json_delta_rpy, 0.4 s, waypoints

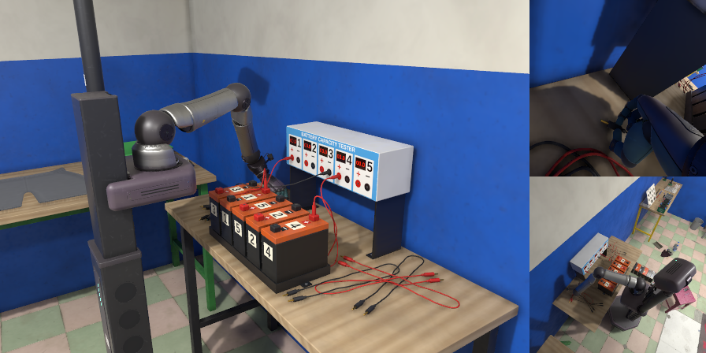R 608 190 823, 6 2 -100, 39 -92 0, 0, tips 17 35 106, 19 55 108, 6 44 64, -10 41 57, -22 41 51. Base. Camera -305 -1214 1502, 49 81 -32, 85 -52 -2

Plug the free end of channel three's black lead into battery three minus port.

{"arm": {"position": {"x": -1.3, "y": 3.2, "z": 105.8}, "rotation": {"roll": -0.3, "pitch": -0.4, "yaw": -0.3}, "thumb": {"thumb_x": 3.2, "thumb_y": 21.8, "thumb_z": -14.6}, "index": {"index_x": 5.0, "index_y": -23.0, "index_z": -18.1}, "middle": {"middle_x": 0.0, "middle_y": 1.0, "middle_z": -0.7}, "ring": {"ring_x": -0.9, "ring_y": 2.7, "ring_z": -1.6}, "little": {"little_x": 0.3, "little_y": 0.0, "little_z": -0.2}}, "base": {"forward": 0.6, "left": 0.0, "turn_left": 0.0}}
